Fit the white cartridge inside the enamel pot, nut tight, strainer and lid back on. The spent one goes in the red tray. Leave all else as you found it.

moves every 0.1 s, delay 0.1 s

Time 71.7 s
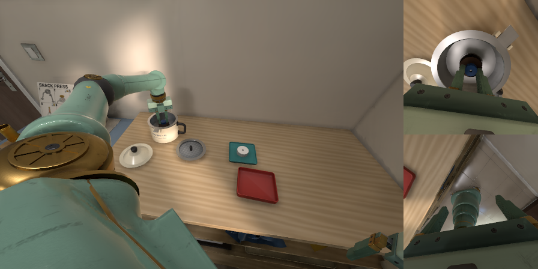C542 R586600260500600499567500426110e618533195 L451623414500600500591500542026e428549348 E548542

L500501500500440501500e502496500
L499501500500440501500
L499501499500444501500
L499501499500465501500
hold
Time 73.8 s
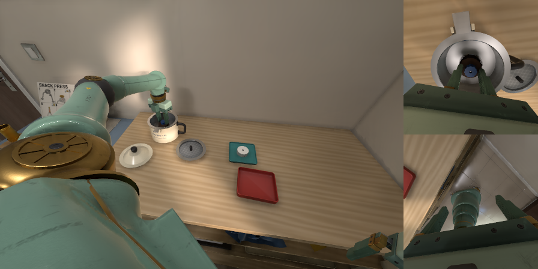C542 R586600260500600499567500426110e618533194 L451624414500600500581500441036e428550348 E548542

L500500499499560500500e501498500
L500499500499560500500
L500499501500560499500
L500500500500560500500
L499499499500560500500
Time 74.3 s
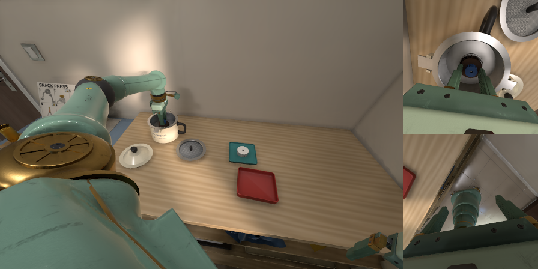C542 R586601260500600499567500426110e618533195 L451624415500600500481500402036e428550348 E548542

L500499499499560500500
L500500500500559500500
L500500500500559500500
L499499500500560500500
L500499500499560499500
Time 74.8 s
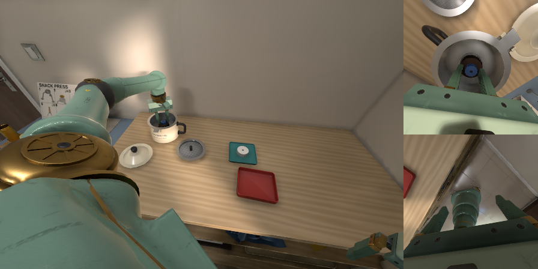C542 R586601260500600499567500426110e618533195 L451624414500600500403500474036e428551347 E548542

L500500500499560499500e501498500
L500500500500556500500
L500499500500534500500
L499499499500508500478
L500499499500477500500
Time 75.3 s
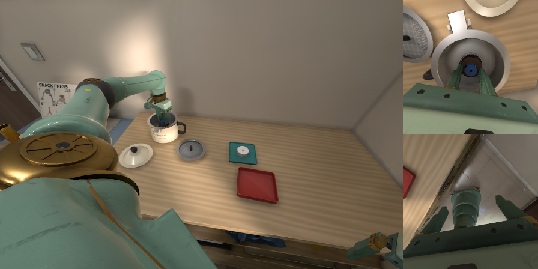C542 R586600260500600499567500426110e618533195 L451624415500600500418500557036e428551347 E548542

L500500499501453500500
L500500500501442500500
L500500500500440500500
L500500500500440501500
L500500500501440501500
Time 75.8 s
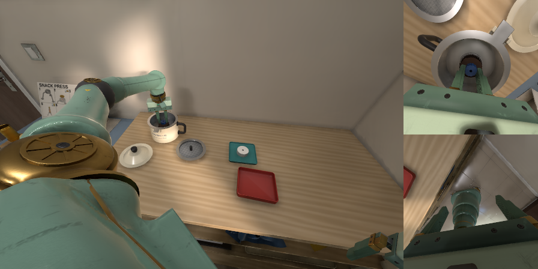C542 R586600260500600499567500426110e618533195 L451623415500600500405500470025e428551347 E548542

L500500499501440501500
L501500500500440500500e502495501
L501500500500440500500
L501500500500440500500
L501500500500440500500
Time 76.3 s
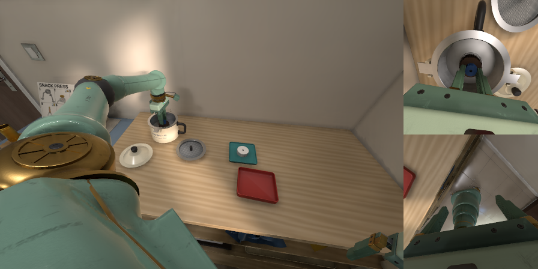C542 R586600260500600499567500426110e618533195 L451623415500600500486500401025e428550348 E548542

L501500500501440500500
L501500500501440500500
L501500500500440500500
L501500500501440500500
L501500500501440500500
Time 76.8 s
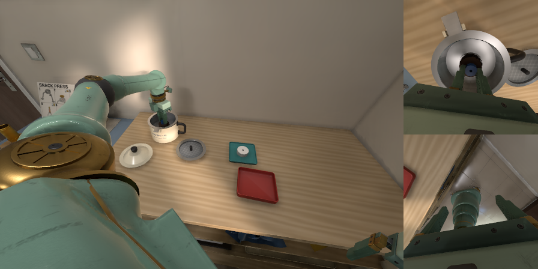C542 R586600260500600499567500426110e618533195 L451623414500600500584500445025e429550348 E548542

L500500500501441500500
L500500500501440501500e501496501
L500500500500440501500
L500500500500440501500
L500500500501440501500
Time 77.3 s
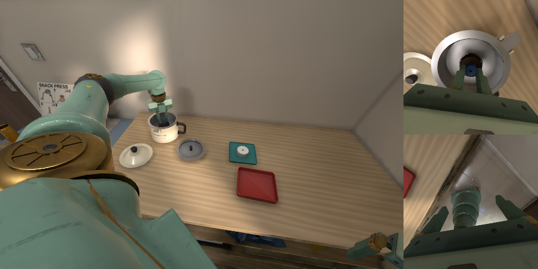C542 R586600260500600499567500426110e618533195 L451623415500600500586500551025e429548348 E548542

L499500500501440501500
L499500499500440501500
L499500499500444501500
L500500499500465500500
L500500499500492500515
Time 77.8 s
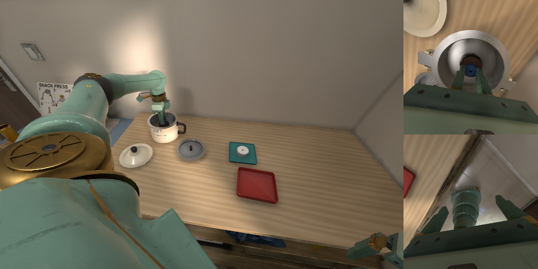C542 R586600260500600499567500426110e618533195 L451623414500600500498500600025e428548348 E548542

L500500499500523500511
L499500500500547500500e501498501
L499499500500558500500
L500499500500560500500
L500500500499560500500
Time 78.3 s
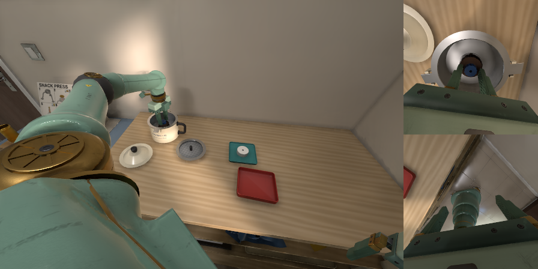C542 R586600260500600499567500426110e618533195 L451623414500600500559500581036e428548348 E548542

L500499500499560500500
L500499500500560500500
L500500499500560500500
L500500499499560499500
L499499500499560500500
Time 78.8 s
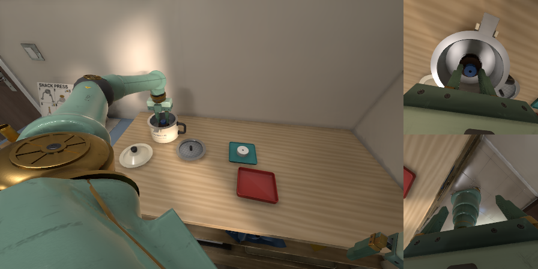C542 R586600260500600499567500426110e618533195 L451623414500600500598500482036e428549348 E548542

L499499500500560500500
L500500500500560500500e500498500
L500500500500560500500
L500499500500559500500
L500499499499560500500
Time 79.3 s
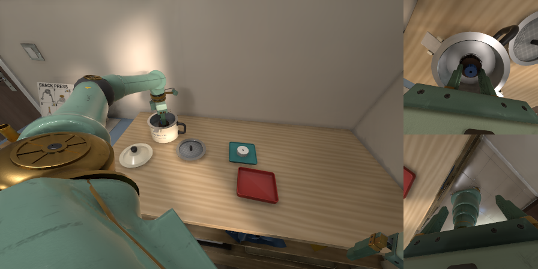C542 R586600260500600499567500426110e618533195 L451623415500600500526500403036e428549348 E548542

L499499500499560500500
L500499500500560500500
L500500500500560499500
L500500500500560500500
L500499500500559500500
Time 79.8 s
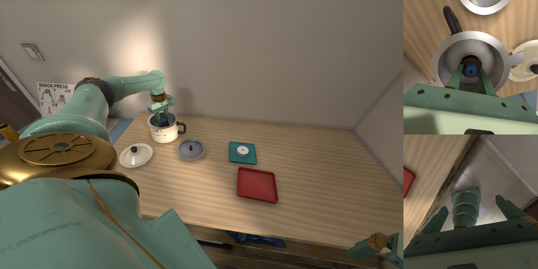C542 R586600260500600499567500426110e618533195 L451623414500600500424500435036e428551347 E548542

L500499499499560500500e500498499
L500500499499560500500
L500499500500560499500
L500499500500556499500
L499499500500535500500
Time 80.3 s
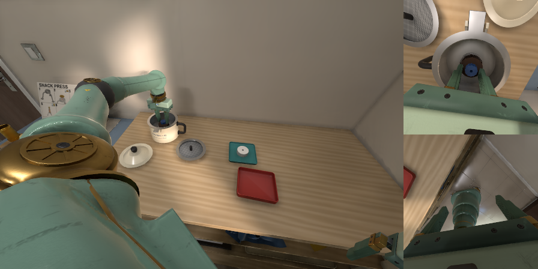C542 R586600260500600499567500426110e618533194 L451623414500600500408500540036e428551347 E548542

L500500500500512500500
hold
L500500499500500500500
hold
hold
